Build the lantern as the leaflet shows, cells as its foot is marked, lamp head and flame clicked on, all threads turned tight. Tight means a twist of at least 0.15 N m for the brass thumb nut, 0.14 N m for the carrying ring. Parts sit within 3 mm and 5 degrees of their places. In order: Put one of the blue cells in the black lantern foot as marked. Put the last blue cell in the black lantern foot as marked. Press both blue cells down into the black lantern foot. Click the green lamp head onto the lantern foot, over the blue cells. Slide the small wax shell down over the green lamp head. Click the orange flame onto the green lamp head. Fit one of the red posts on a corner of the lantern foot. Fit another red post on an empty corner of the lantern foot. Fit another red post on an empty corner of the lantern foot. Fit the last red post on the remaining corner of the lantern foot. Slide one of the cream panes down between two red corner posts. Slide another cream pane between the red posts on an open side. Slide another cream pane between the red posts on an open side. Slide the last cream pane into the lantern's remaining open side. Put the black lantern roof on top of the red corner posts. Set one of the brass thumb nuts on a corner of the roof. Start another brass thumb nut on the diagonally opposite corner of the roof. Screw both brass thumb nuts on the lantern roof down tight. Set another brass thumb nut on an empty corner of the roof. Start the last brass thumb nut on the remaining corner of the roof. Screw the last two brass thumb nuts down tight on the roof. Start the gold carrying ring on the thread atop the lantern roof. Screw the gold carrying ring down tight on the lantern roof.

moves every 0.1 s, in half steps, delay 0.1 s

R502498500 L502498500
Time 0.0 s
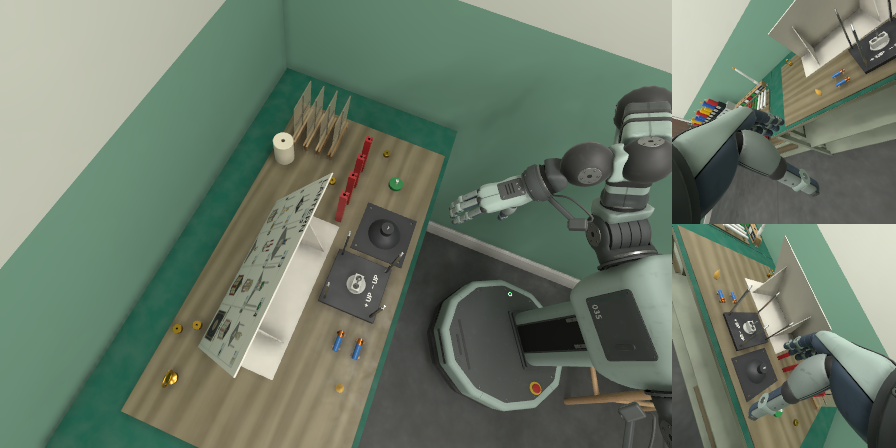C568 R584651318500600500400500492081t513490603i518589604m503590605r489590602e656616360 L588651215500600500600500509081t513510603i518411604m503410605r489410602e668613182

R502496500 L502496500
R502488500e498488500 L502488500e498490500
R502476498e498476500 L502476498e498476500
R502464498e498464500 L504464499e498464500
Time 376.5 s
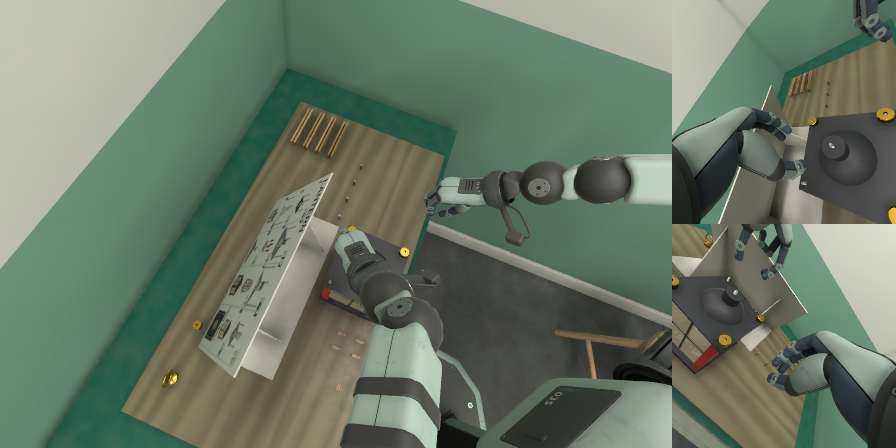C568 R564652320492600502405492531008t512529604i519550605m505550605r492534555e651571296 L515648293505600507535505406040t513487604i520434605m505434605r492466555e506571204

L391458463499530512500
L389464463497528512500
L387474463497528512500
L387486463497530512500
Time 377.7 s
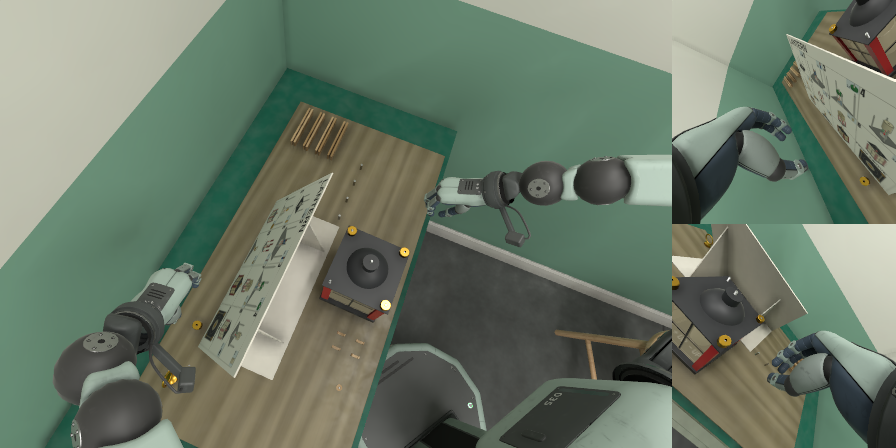C568 R564652320492600502405492532008t512529604i519550605m505550605r492534555e651571295 L443643271485599507470502405040t513487604i520434605m505434605r492466555e491588193

L435578477498516508500
L468604487
L493616496
L504620499
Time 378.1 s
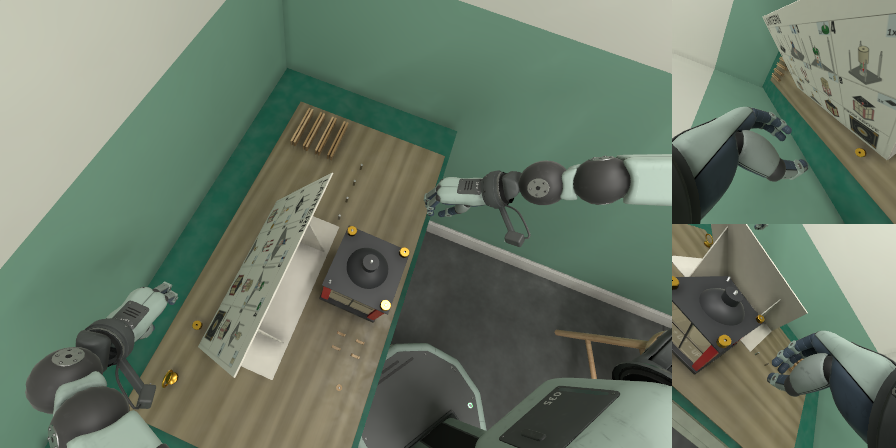C568 R564652320492600502405492531008t512529604i519550605m505550605r492534555e651571295 L434663268483598507463500407040t513487604i520434605m505434605r492466555e485600198

L506620499502500500500
L504620501
L502616500
L502604498
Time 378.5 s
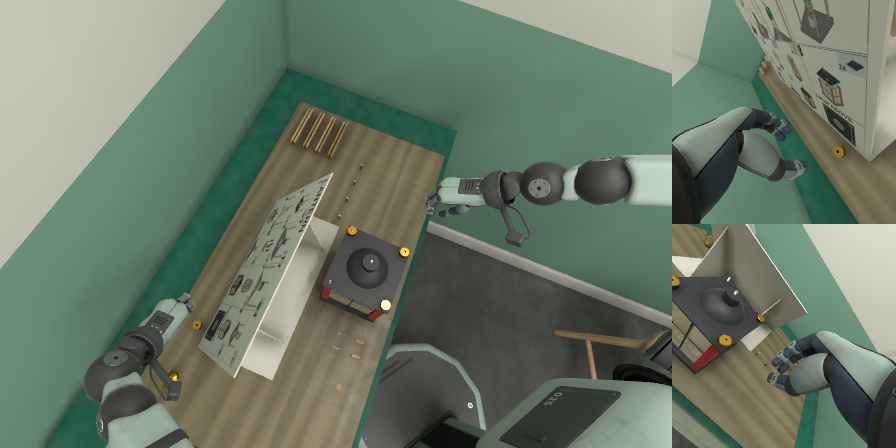C568 R564652320492600502405492532008t512529604i519550605m505550605r492534555e651571295 L434689269483598508463501407040t513487604i520434605m505434605r492466555e482614201

L502588498
L502568500
L502548500
L502526500
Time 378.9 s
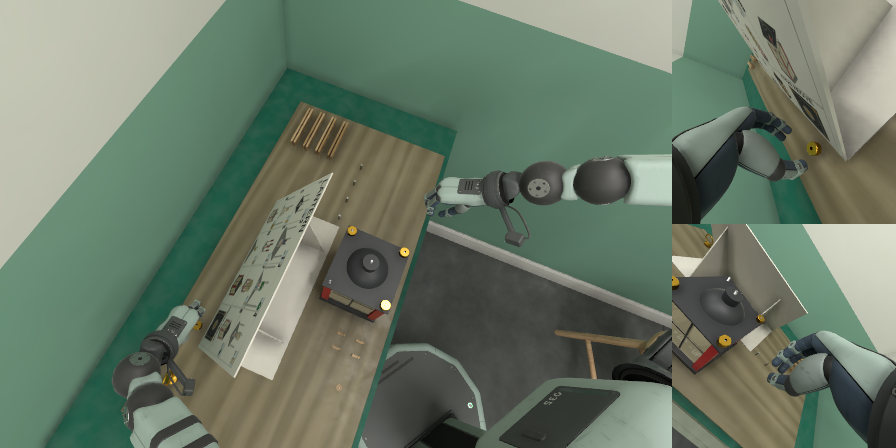C568 R564652320492600502405492531008t512529604i519550605m505550605r492534555e651571295 L434705269483598508463501407040t513487604i520434605m505434605r492466555e482626204

L502512500
hold
hold
hold
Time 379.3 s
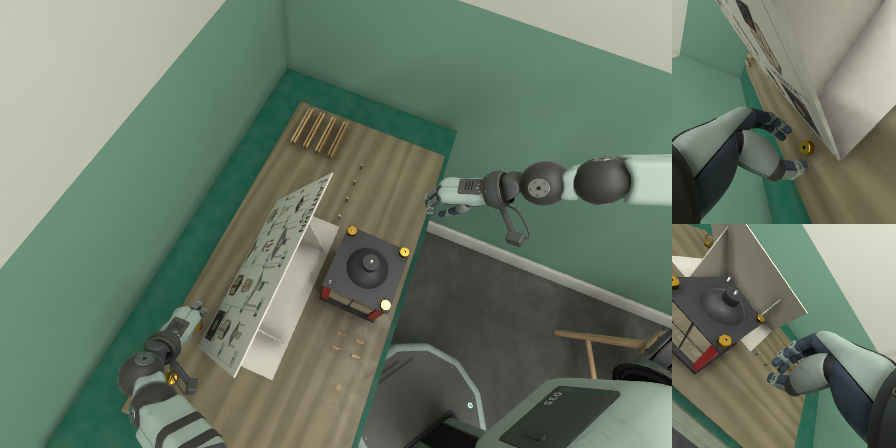C568 R564652320492600502405492531008t512529604i519550605m505550605r492534555e651571295 L434707269483598508463501407040t513487604i520434605m505434605r492466555e482628205

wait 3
L504496499
L506494499
hold
L506496499
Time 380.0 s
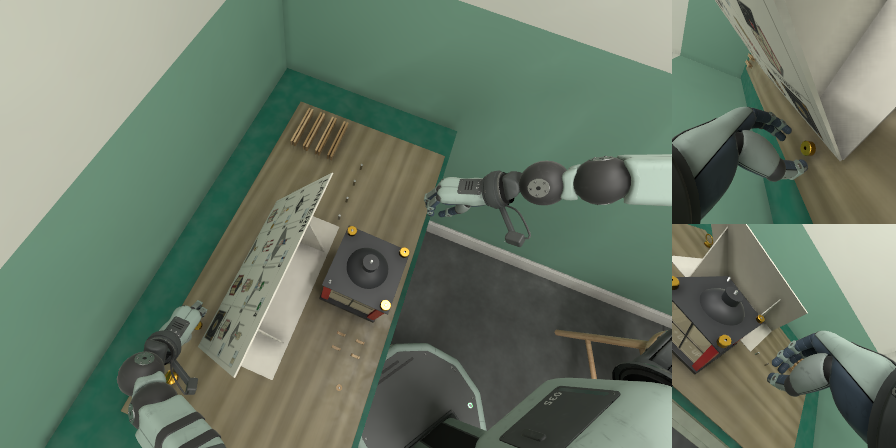C568 R564652320492600502405492531008t512529604i519550605m505550605r492534555e651571295 L434706269483598508463501407040t513487604i520434605m505434605r492466555e482627205

hold
hold
L504510501t500499500i500501500m500501500
L504522501t500495500i500505500m500505500
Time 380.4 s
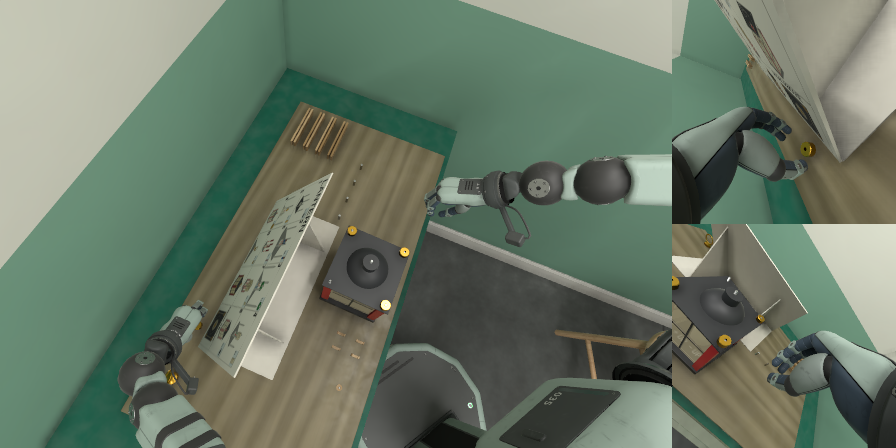C568 R564652320492600502405492531008t512529604i519550605m505550605r492534555e651571295 L434707269483598508463501407040t513487604i520434605m505435605r492466555e482628205

L502528500498500502500
L500526500t500495500i500505500m500505500
L502522500t500496500i500505500m500505500
L504514501t500496500i500505500m500505500
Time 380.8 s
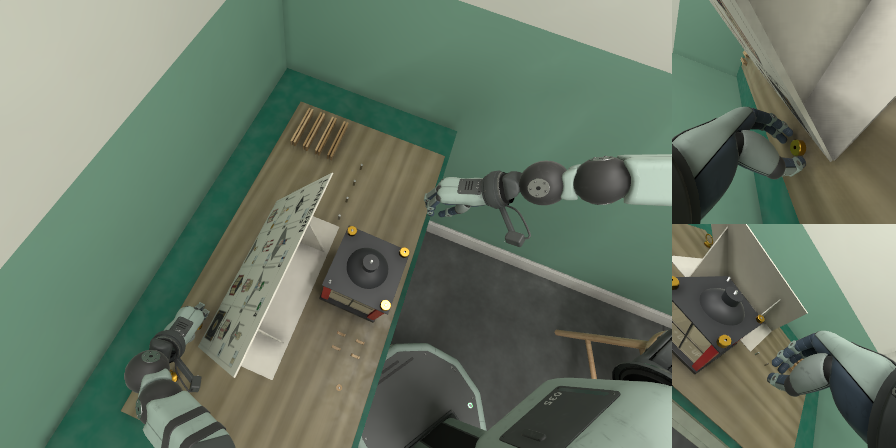C568 R564652320492600502405492531008t512529604i519550605m505550605r492534555e651571295 L434713270483598507463500407028t513482605i520440605m505441605r492466555e483633207

Lt500496500i500505500m500505500
L502500498t500496500i500505500m500505500
Lt500496500i500505500m500505500
L503500497500500500500t500495500i500506500m500505500
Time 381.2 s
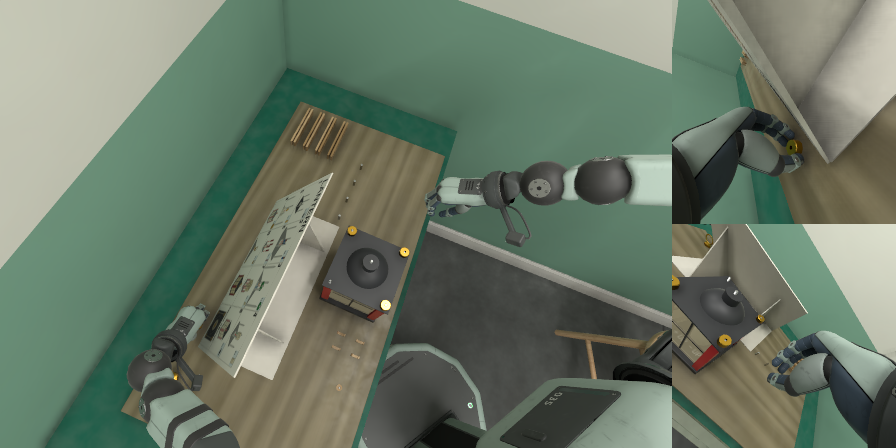C568 R564652320492600502405492531008t512529604i519550605m505550605r492534555e651571295 L434714270483598507463500407019t513477605i520445606m505447605r492466555e483635208

Lt500495500i500507500m500505500
Lt500501500i500507500m500500499
Lt500496499i499504499m500502499
Lt501489497i499505498m500505498r500500499
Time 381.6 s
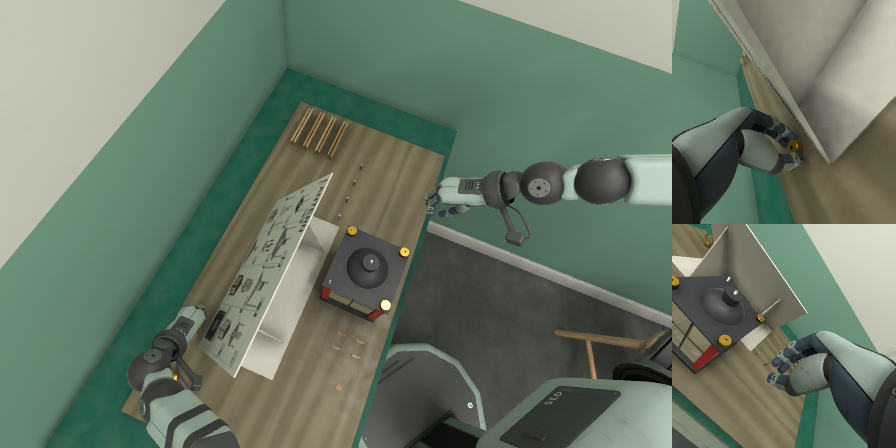C568 R564652320492600502405492532008t512529604i519550605m505550605r492534555e651571295 L434714270483598508463501407017t513478605i521449607m505448605r492466555e483635208

Lt501483495i498506497m500507498r500500497
Lt502483495i498507497m499507497
Li498509497m499508497
L503488497r500500498
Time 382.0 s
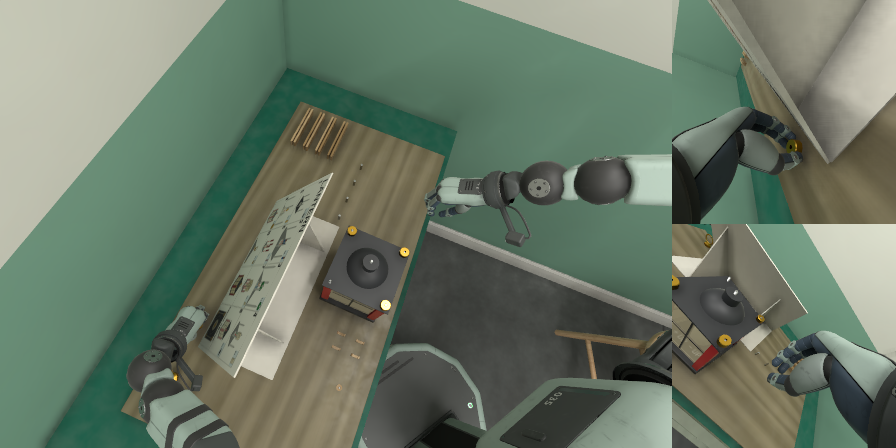C568 R564652320492600502405492531008t512529604i519550605m505550605r492534555e651571295 L434714270483598508463501407014t513475605i520448606m505449605r492466552e483635207

L503472497r500500498
L502448498t501486496i499508497m500506497r500500498
L504430499t500489497i499506498m500505498r500500498
L504408501t500488497r500500498
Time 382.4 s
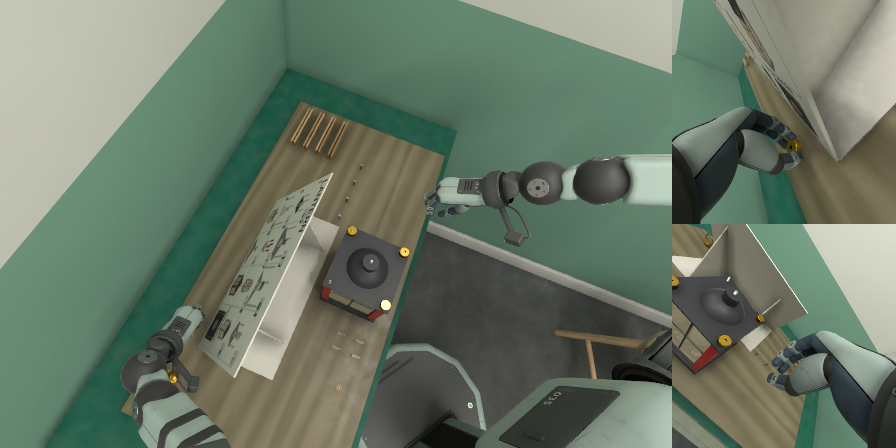C568 R564652320492600502405492531008t512529604i519550605m505550605r492534555e651571295 L434705270483598507463500407014t513476605i520448606m505449605r492466550e482626205

L502392498r500499498
L504382499r500499498e503430476
L508378500500498500500e508430475
L526380504500490500500e514420472
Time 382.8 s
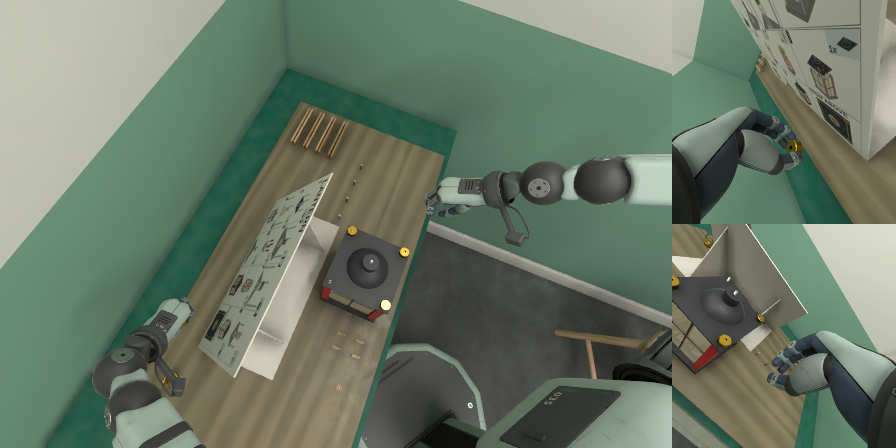C568 R564652320492600502405492532008t512529604i519550605m505550605r492534555e651571295 L434682269482598508463501407015t512476605i520448606m505449606r492465548e483610199

L547388510500482500500r500499499
L572400518500472500500
L589412522500464500500t501486496i499507498m500506497
L597420524500460500500t502484495i499508498m500507497
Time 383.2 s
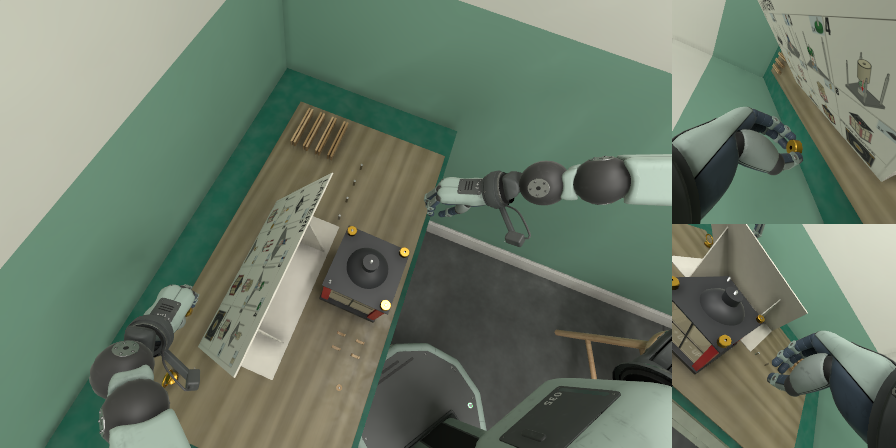C568 R564652320492600502405492531008t512529604i519550605m505550605r492534555e651571295 L447661272481598504482500402015t512476605i520448606m505449605r492464547e488593190

L599424524498458500500
L599428524498458500500
L603430527500458500500i498508497
L606442528500456500500
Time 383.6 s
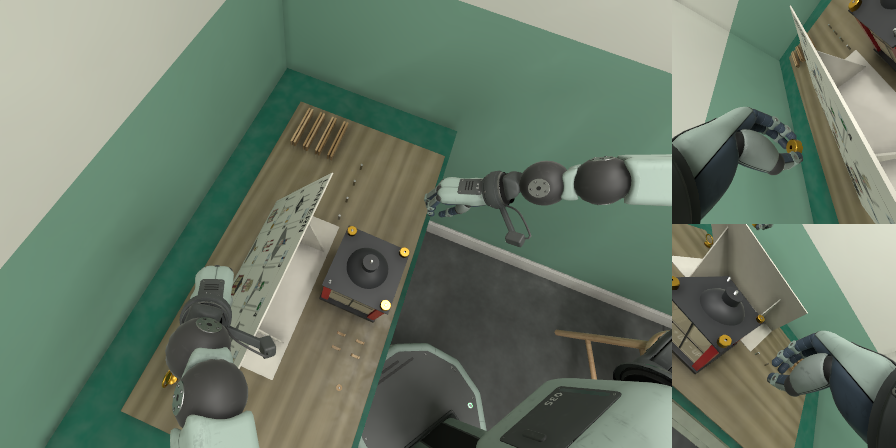C568 R564652320492600502405492531008t512529604i519550605m505550605r492534555e651571296 L467646277481598497512500401014t513475605i520448606m505449605r492464547e496580188

L613456527500452500500
L619472529500450500500e563444567
L620480531500448500500e574450582
L620488531500446498500
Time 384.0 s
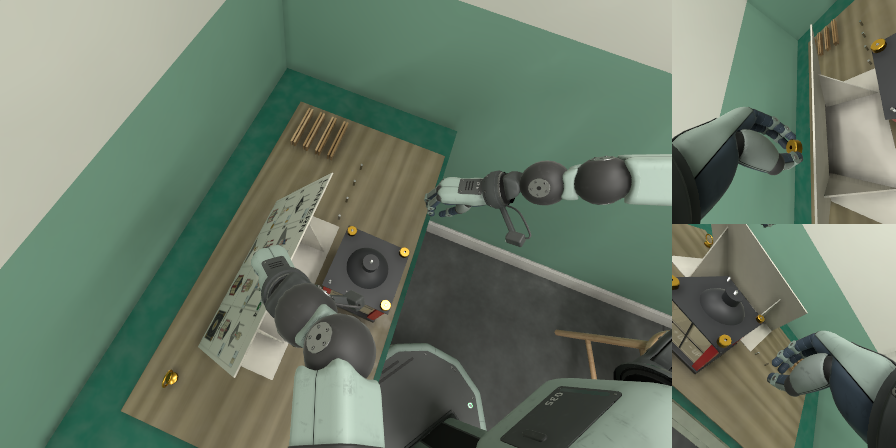C568 R564652320492600502405492531008t512529604i519550605m505550605r492534555e651571296 L491640282482598491546500411014t513475605i520448606m505449605r492464547e510568200

L614500530500446498500
L589538522500448500500
L559576513500452500500
L525594506500460498500t501486496
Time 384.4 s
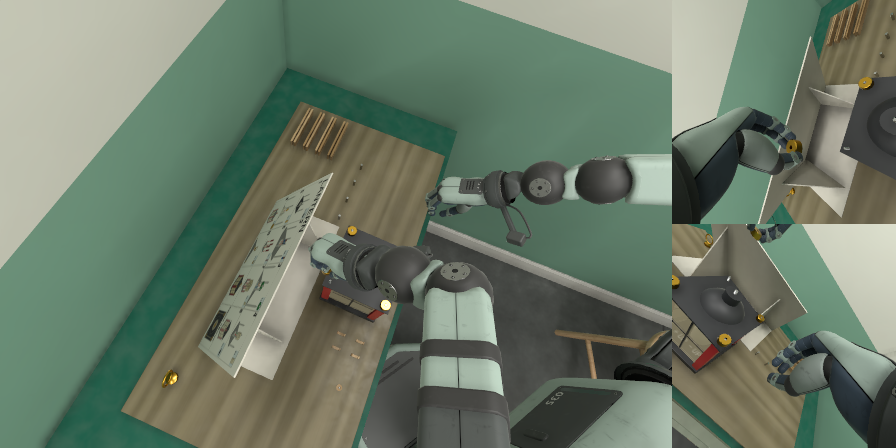C568 R565652320492600502405492532008t512529604i519550605m505550605r492534555e651571295 L510647287486598485575500434014t513475605i520448606m505449605r492464547e526565221

L504592501502470498500t501484495
L498578498502480500500t501486496
L499558496502488500500t501488497i499506498m500505498
L501534496
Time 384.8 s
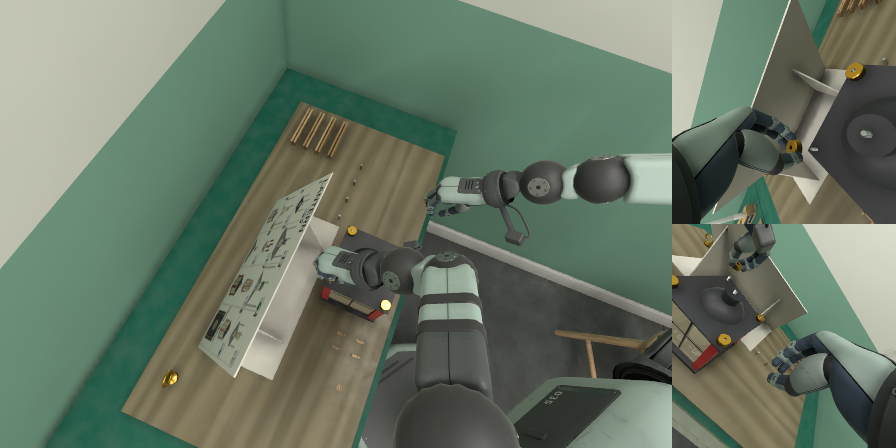C568 R564652321492600502405492531008t512529604i519550605m505550605r492534555e651571295 L510664288489598484585501447014t513476605i520448606m505449605r492464547e528573233

L501518496500498500500
L501508496
L498502498
hold
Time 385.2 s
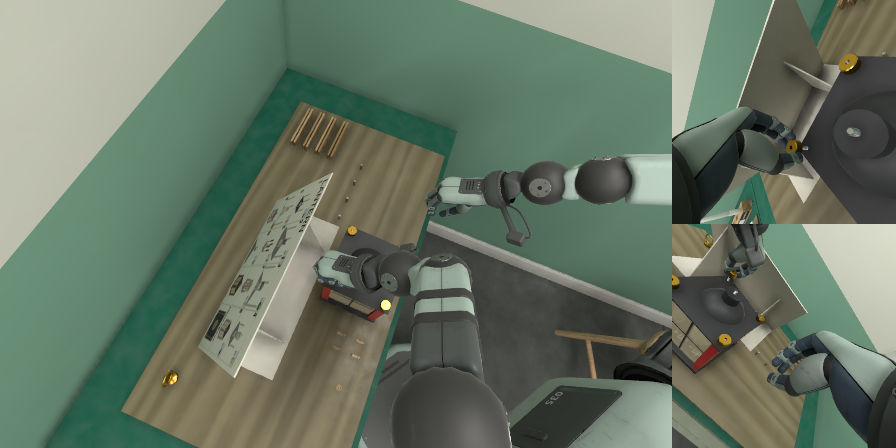C568 R564652320492600502405492532008t512529604i519550605m505550605r492534555e651571295 L511667288489598483586501448015t513476605i520448606m505449605r492464547e528574235

hold
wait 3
L498500498
hold
L499500496
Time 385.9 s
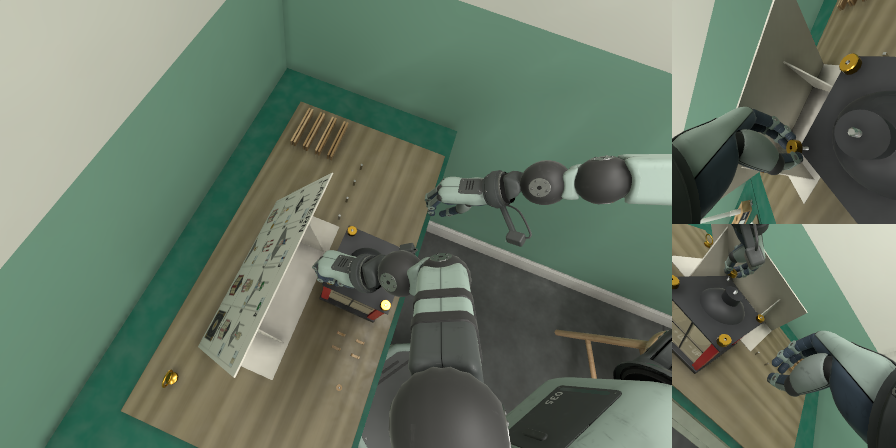C568 R564652320492600502405492531008t512529604i519550605m505550605r492534555e651571295 L510667288489598483585501448015t513476605i520448606m505449605r492464547e527574235

hold
hold
hold
L500500498500500498500
L500504498501500496500
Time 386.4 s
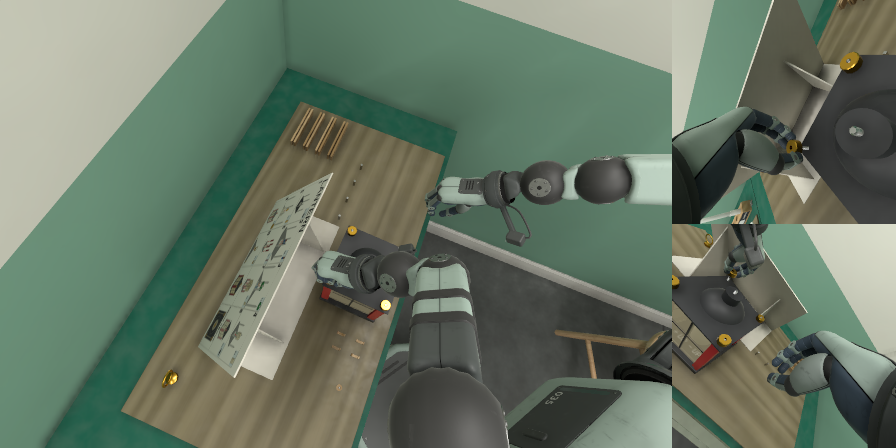C568 R564652320492600502405492531008t512529604i519550605m505550605r492534555e651571295 L510667288489598483585501448015t513476605i520448606m505449605r492464547e527574235

L501508496
L501506496
L500506498
L500506498
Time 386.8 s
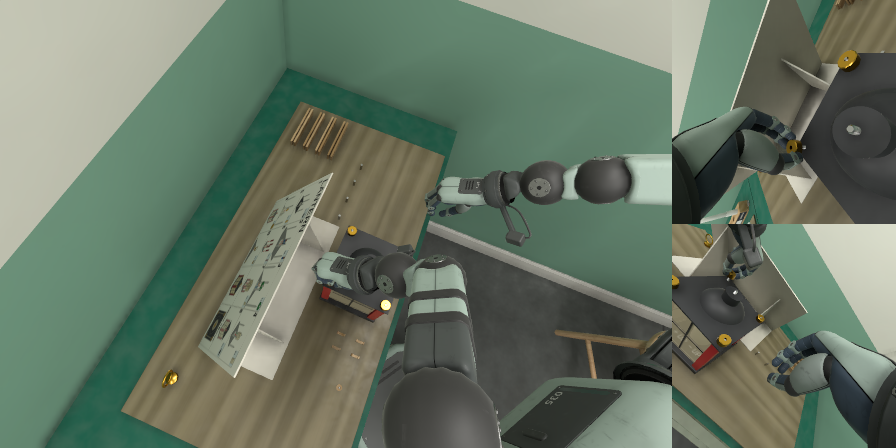C568 R564652320492600502405492531008t512529604i519550605m505550605r492534555e651571295 L510668288491598484585500448015t513476605i520448606m505449605r492464547e526575235

L500506498
L501508496
L501508496
L501508496
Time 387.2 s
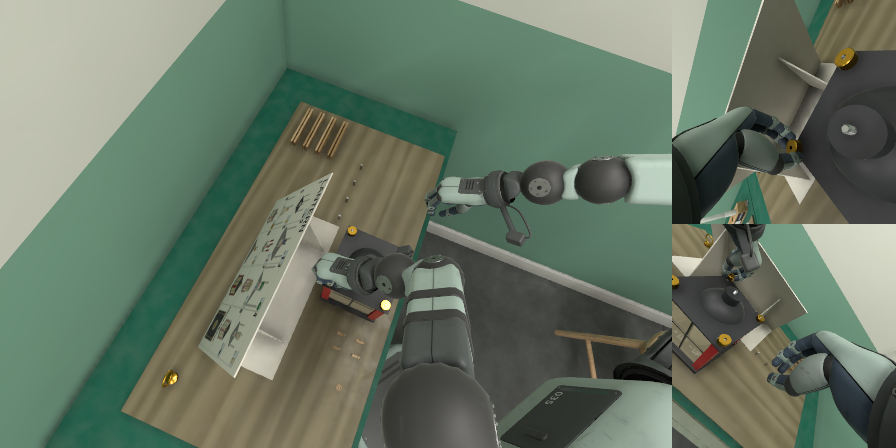C568 R564652320492600502405492531008t512529604i519550605m505550605r492534555e651571295 L510670288491598484585499448015t513476605i520448606m505449605r492464547e526576236

L500506498
hold
Lt501487496i499507498m500506498
Lt501485496i499508498m500507498
Lt501484495m500508497
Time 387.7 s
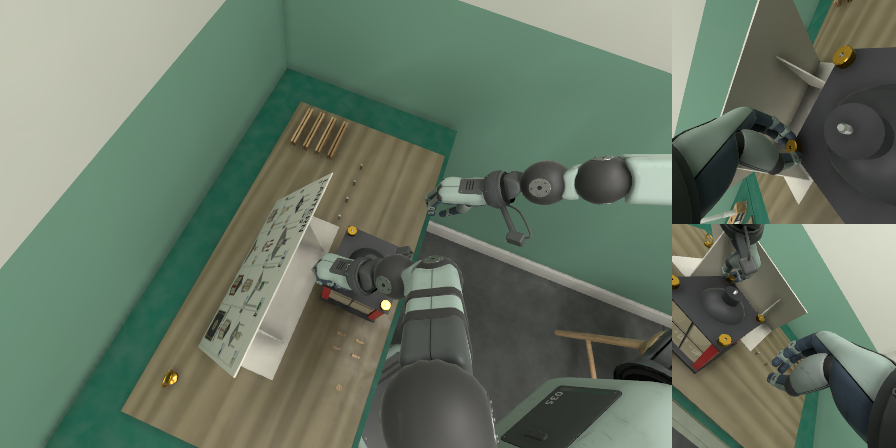C568 R564652320492600502405492531008t512529604i519550605m505550605r492534555e651571295 L510671288491598484585500448014t513475605i521448606m505449606r492464547e526577237

R501500496500496500500t500496500i500504500m500504500
R502500490500488500500t500492500i500508500m500508500
R505502485500476500500t500489500i500511500m500511500 Li498509497
R509502479500466500500t500488500i500511500m500511500
R510504475500456500500t500490500i500509500m500509500
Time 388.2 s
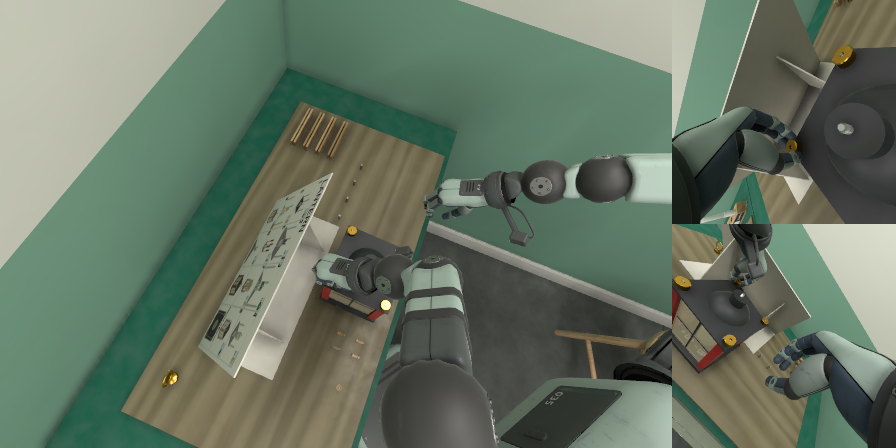C568 R565652318492600501402492520025t512521604i519558605m505559605r492534555e653573297 L510671288491598484585500448014t513475605i521448606m505449606r492464547e526577237

R511506470500448500500
R512506466500444500500
R512506464500442500500
R510506463500440500500
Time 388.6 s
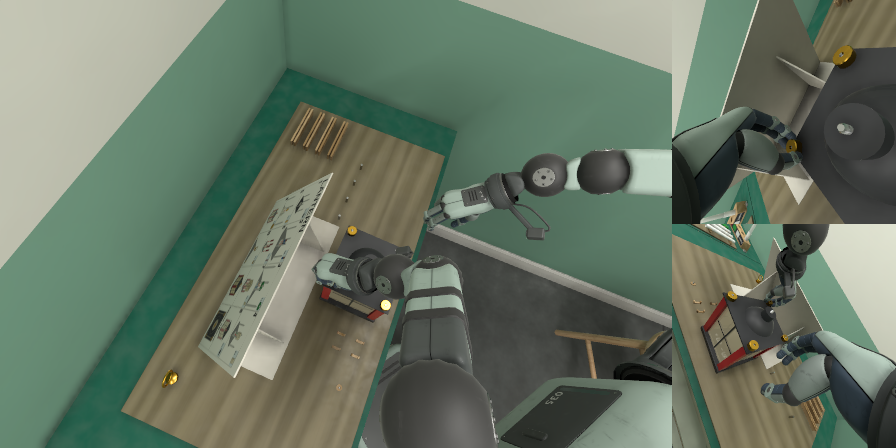C568 R567654312492600498402492483040t512513604i519565605m505565605r492534555e654576299 L510671288490598484586500448014t513475605i520448606m505449606r492464547e526577237

R510506463500440500500
R510506465500442500500
R512506466500442500500
R507506471500442500500
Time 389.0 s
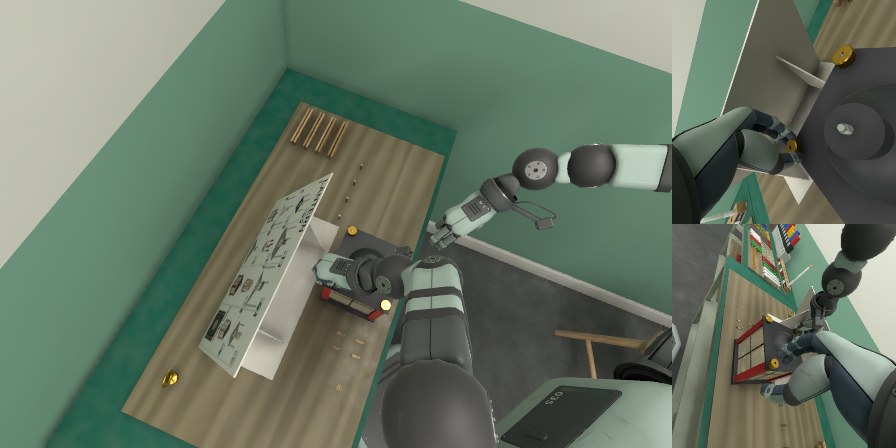C568 R569655305493600495418492443040t512513604i519565605m505566605r492534555e650577301 L510671288490598484586500448014t513475605i520448606m505449606r492464547e526577237

R497506477500442498500
R485506486500442498500
R475506494500440500500
R469506501500440500500
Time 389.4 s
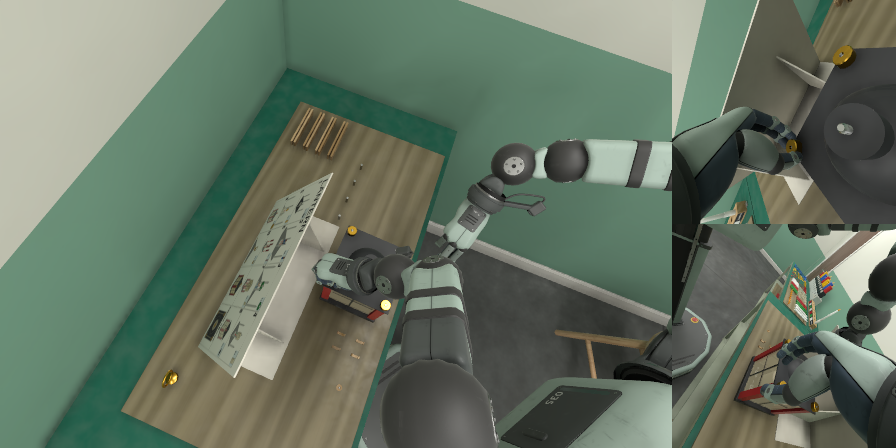C568 R568657302496600494449492415040t512513604i519565605m505566605r492534555e637579303 L510671288490598484585500448014t513475605i520448606m505449606r492464547e526577237

R465506502500442500500
R465506502500442500500
R467506503502442500500
R467506503502442500500
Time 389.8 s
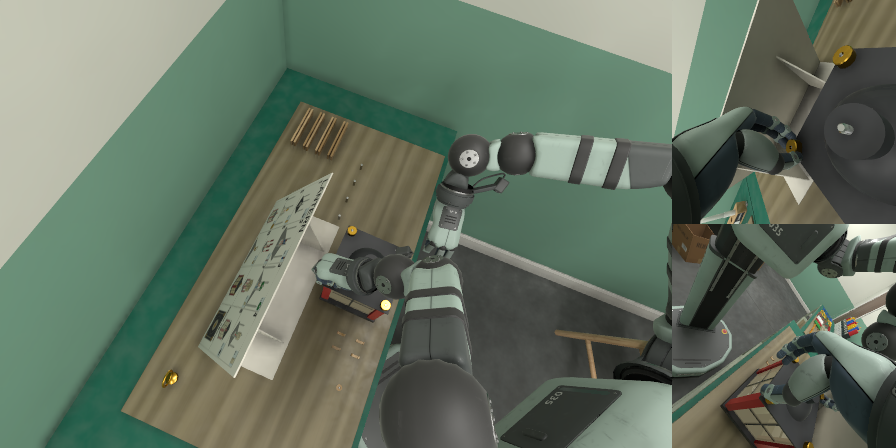C568 R561658303499600493489492401040t512513604i519565605m505566605r492534555e619585303 L510671288491598484585500448014t513475605i520448606m505449606r492464547e526576237

R467506503500442500500
R469506503500444500500
R470506504500450500500
R477510501502460498500
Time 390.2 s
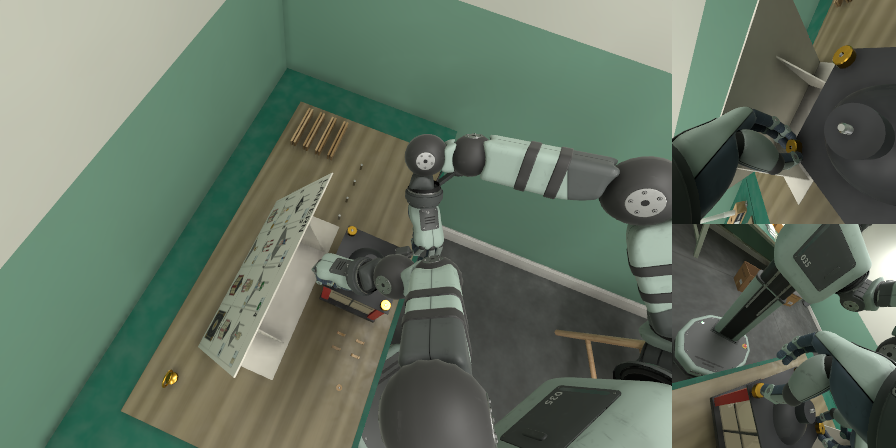C568 R554659305502600493530493405040t512513604i519565605m505566605r492534555e604594299 L510671288491598484585500448014t513475605i520448606m505449606r492464547e526576236

R484516500502472500500
R492518500500484500500
R498516500500494500500
R502512498
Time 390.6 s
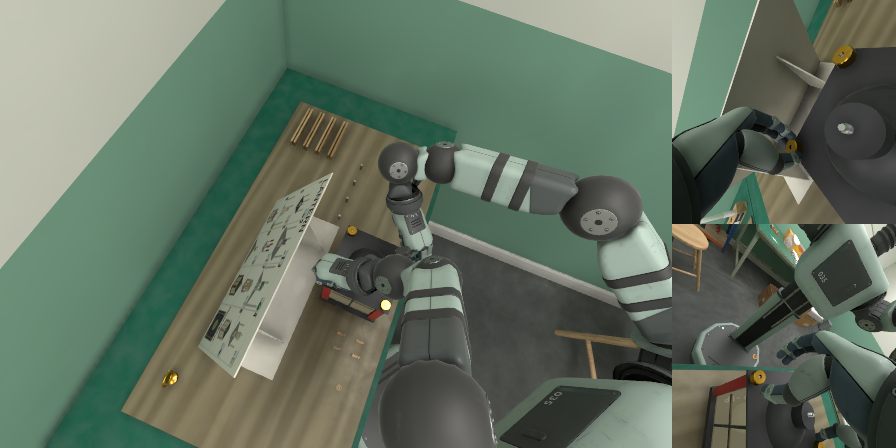C568 R551663305504600494546493412040t512513604i519565605m505566605r492534555e598600298 L510671288491598484585500448014t513475605i520448606m505449606r492464547e526576236

hold
hold
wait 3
Lt502484495
hold
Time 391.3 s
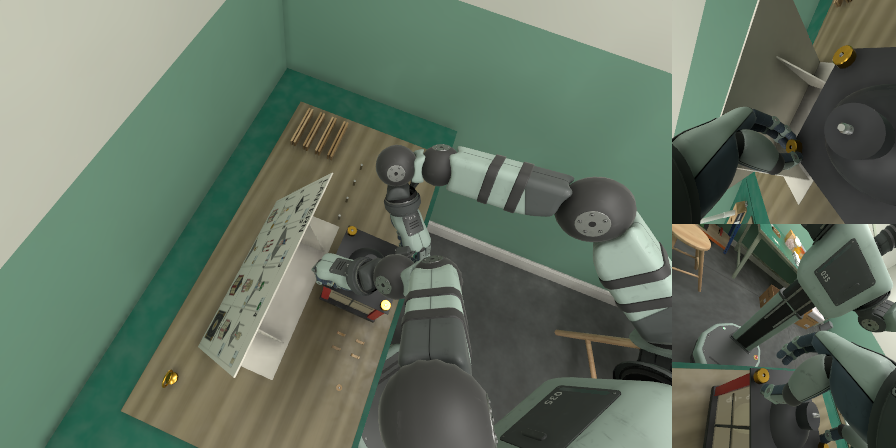C568 R551664305503600494546493412040t512513604i519565605m505566605r492534555e598600298 L510671288491598484585500448014t513475605i520448606m505449605r492464547e526576236

R504498499
hold
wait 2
R503510497t500504500i500497500m500496500
R503522497500498500500t500506500i500495500m500495500
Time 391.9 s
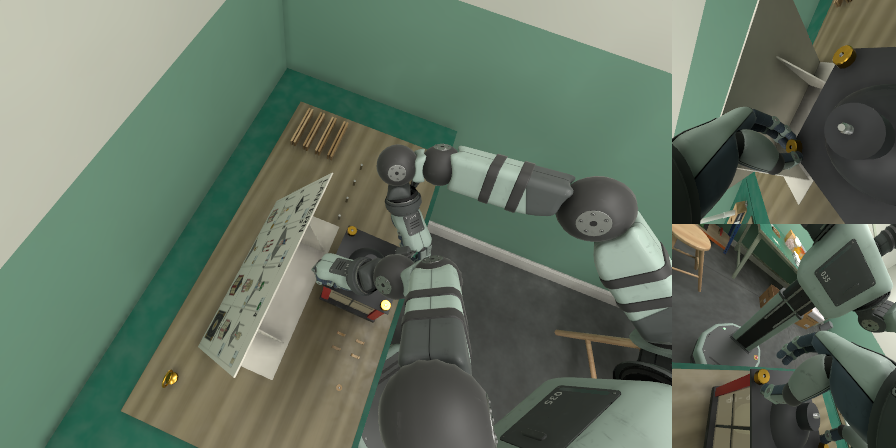C568 R551664305503600494546493412039t512513604i519565605m505565605r492534555e598599298 L510671288491598484585500448014t513475605i520448606m505449606r492464547e526576236

R503528497m500495500
R500524498t500504500i500496500m500495500
R502520498i500499500m500498500
R502514498t501513497i500494499m500493498r500500498
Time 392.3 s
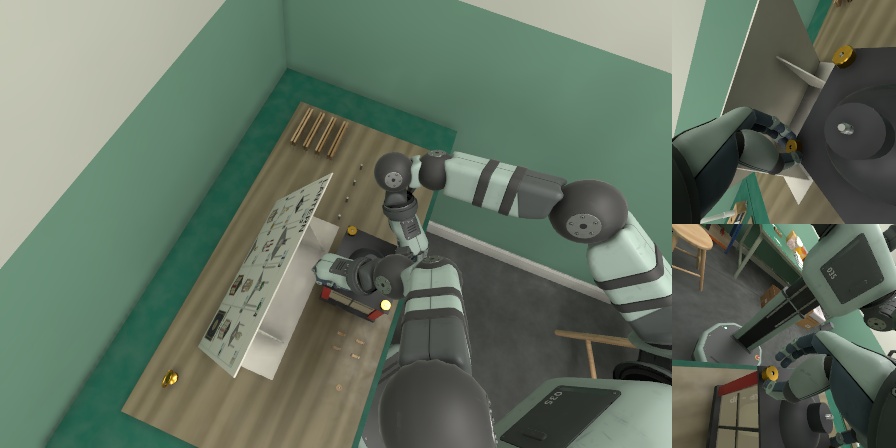C568 R551670305503600494547493412028t512519604i519560605m505559605r492534555e597602298 L510671288491598484585500448014t513475605i520448606m505449605r492464547e526576236

R503508497t500501500i500499500m500499500r499500500
R501504496t501507499i500496500m500495499r500500499
Rt500496501i500501501m500502501r500500501
hold
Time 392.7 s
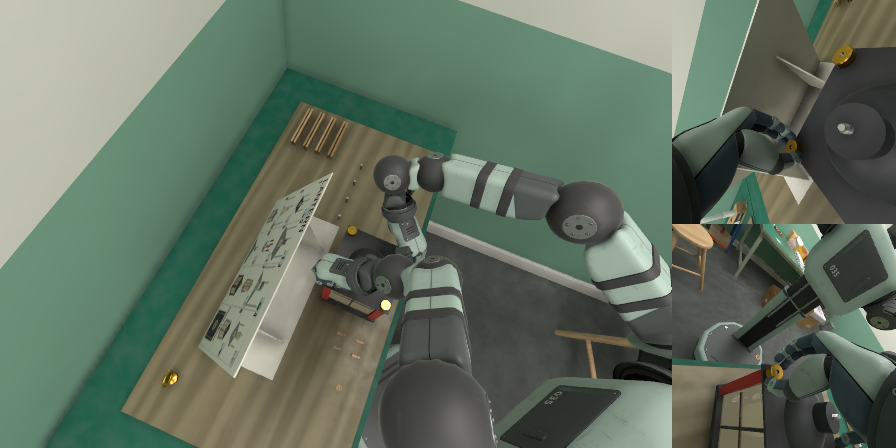C568 R551671305503600494547493412020t513523604i520557605m505555605r492534555e597603298 L510671288491598484585500448014t513475605i520448606m505449605r492464547e526576236

Rt499496501
R502500498
Rt499500500m500501500 Lt501488496i499506498m500506497
Rt500501500 Lt500496499i500502499m500502499
Lt500501500i500499500m500499500
hold
Lt500501500i500499500m500499500
Li500499500m500499500
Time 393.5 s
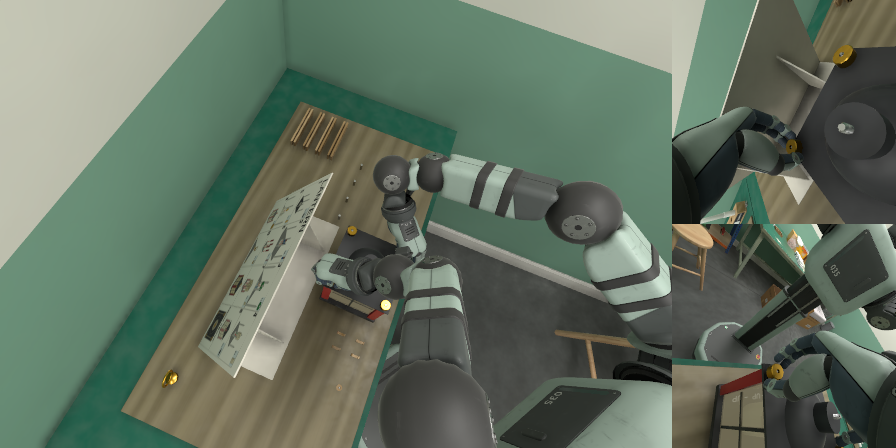C568 R551671305504600494547493412025t512520605i520558605m505558605r492534555e597603298 L510671288491598484585499448018t513478605i521446606m506447606r492464547e526576236

Lt500503500i500497500m500497500
Lt500505500i499494500m500493500r500501502
Lt500503500i499495500m500495500r500502505
Lt500501500i499498500r500502506
Lt500499500
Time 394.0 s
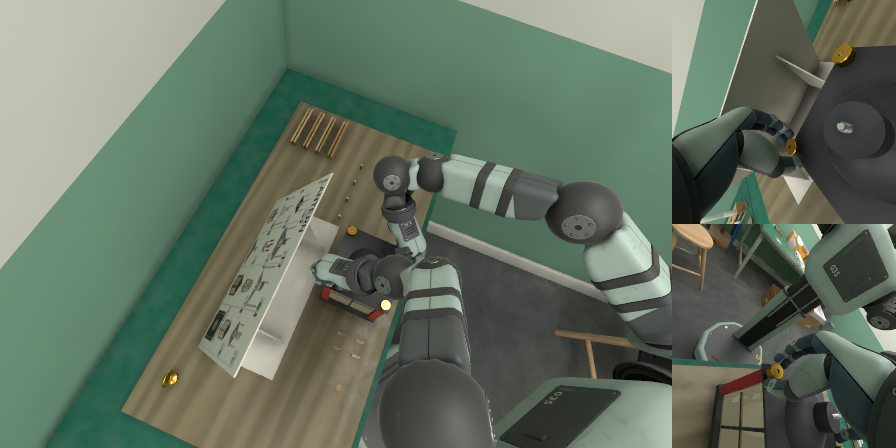C568 R551671305504600494547493412025t512520605i520558605m505558605r492534555e597603298 L510671288491598484585499448027t513481605i520441606m506441606r492466551e526577237

L502498498502500500500r500500504
L502498498504500499500
L501498496509500498500t500499500r500500502
L501498494515500497500
